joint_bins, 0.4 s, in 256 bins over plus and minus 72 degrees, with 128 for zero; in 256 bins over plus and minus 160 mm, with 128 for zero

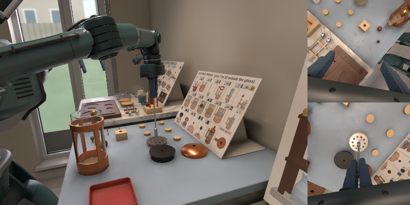R joints 104 -4 -98 53 -73 91 -80, 535 49 211, 0 1 -100, 70 72 0, 5. L joints 118 92 -83 120 -61 98 -23, 324 342 310, 21 -36 -91, -86 -50 0, 98. Torso joints 361. Base. Camera 326 -680 367, 26 93 -24, 96 -29 -6

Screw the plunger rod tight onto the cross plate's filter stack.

127 128 128 129 128 127 128 0 128 128 128 128 128 128 128 227 128 128 128 128
